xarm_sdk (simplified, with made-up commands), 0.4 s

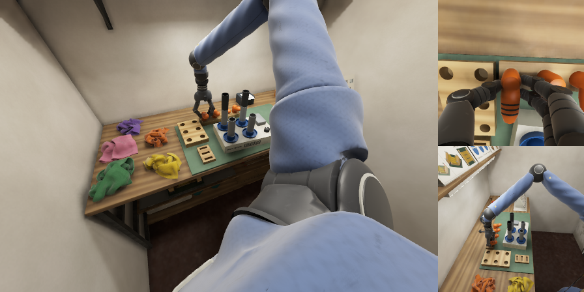R 784 -617 84, 0 0 -100, -40 -92 0, 30, tips 0 -27 176, 15 27 178, -15 25 178. Base. Head -46 44. Camera 113 -67 629, 50 -51 -70, -72 -70 0
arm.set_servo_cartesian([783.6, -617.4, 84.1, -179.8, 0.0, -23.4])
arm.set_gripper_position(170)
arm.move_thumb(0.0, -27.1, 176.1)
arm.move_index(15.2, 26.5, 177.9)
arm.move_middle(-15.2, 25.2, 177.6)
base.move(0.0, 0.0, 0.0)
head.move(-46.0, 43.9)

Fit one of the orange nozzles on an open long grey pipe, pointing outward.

arm.set_servo_cartesian([779.7, -614.2, 143.6, -179.7, 0.0, -23.6])
arm.set_gripper_position(86)
arm.move_thumb(0.0, -8.1, 169.3)
arm.move_index(15.2, 10.6, 173.0)
arm.move_middle(-15.2, 11.7, 173.6)
base.move(0.1, 0.0, 0.0)
